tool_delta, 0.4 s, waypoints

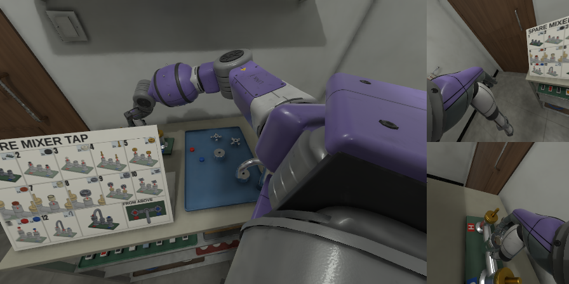R -313 392 483, 0 100 0, -86 0 51, 37, tips 14 22 124, 24 74 126, 6 74 125, -10 41 65. L -423 163 -172, 0 100 0, 86 0 -51, 96, tips 15 12 123, 21 -106 124, 4 -106 125, -13 -107 122. Base. Head -60 43. Camera 482, 0 68 74, 100 0 0

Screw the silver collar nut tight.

R501501500500500596483t503520495i499488498m500489497r500500495 L500500500500500500500 E501500
